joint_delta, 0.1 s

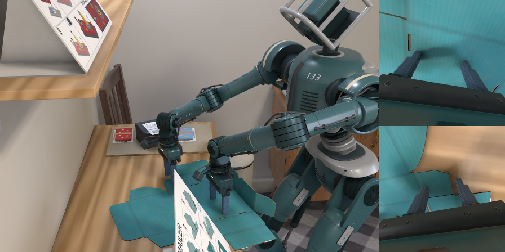R joints 54 27 -57 78 -120 94 40, 526 -164 805, 0 7 -100, 0 -100 -7, 56. L joints 93 16 -120 93 -89 61 -104, 433 46 795, 0 0 -100, 0 -100 0, 84. Torso joints 369. Base. Camera 973 1214 1670, -32 -85 -42, -93 36 -2

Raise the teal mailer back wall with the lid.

R502497500492500498497500 L485493491488493493495501 T499
